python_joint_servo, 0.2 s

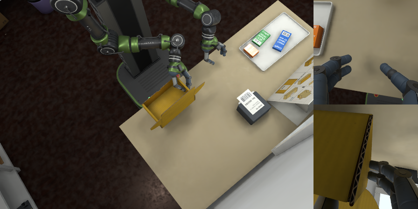R joints -54 1 86 -71 -102 -31, 480 -14 914, 77 -15 -62, -3 96 -27, 5, tips 0 -11 144, 12 13 146, -12 8 146. L joints 10 -18 113 38 -77 67, 451 229 888, 47 13 -87, 4 -99 -13, 54, tips 0 36 145, 12 -35 147, -12 -35 147. Torso joints 727. Base. Camera 948 -308 2334, -33 8 -94, 61 78 -14
right.servo_j([-0.940, 0.009, 1.496, -1.242, -1.780, -0.547])
right.gripper.move(0.005)
right.move_thumb(0.000, -0.011, 0.144)
right.move_index(0.012, 0.013, 0.146)
right.move_middle(-0.012, 0.008, 0.146)
left.servo_j([0.181, -0.310, 1.969, 0.656, -1.351, 1.176])
left.gripper.move(0.054)
left.move_thumb(0.000, 0.036, 0.145)
left.move_index(0.012, -0.035, 0.147)
left.move_middle(-0.012, -0.035, 0.147)
torso.move(0.727)
base.move(0.000, 0.000, 0.000)

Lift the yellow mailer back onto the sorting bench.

right.servo_j([-0.939, 0.026, 1.396, -1.229, -1.753, -0.469])
right.gripper.move(0.000)
right.move_thumb(0.000, 0.008, 0.135)
right.move_index(0.012, -0.001, 0.140)
right.move_middle(-0.012, -0.007, 0.138)
left.gripper.move(0.055)
left.move_thumb(0.000, 0.037, 0.145)
